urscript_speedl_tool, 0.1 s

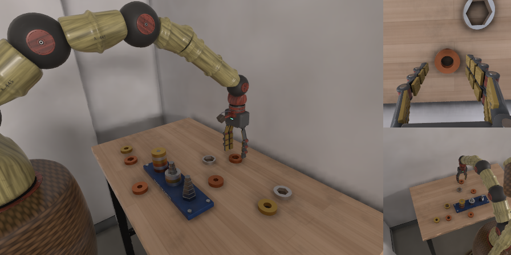R 159 483 824, 0 100 0, -56 0 83, 76. Base. Camera 533, -2 41 91, 100 6 0

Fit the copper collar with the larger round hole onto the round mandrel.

speedl(in_tool([-0.002, -0.001, 0.094, 0.00, 0.00, 0.00]), a=5)
rq_move(108)
set_base([0.000, 0.000, 0.00])
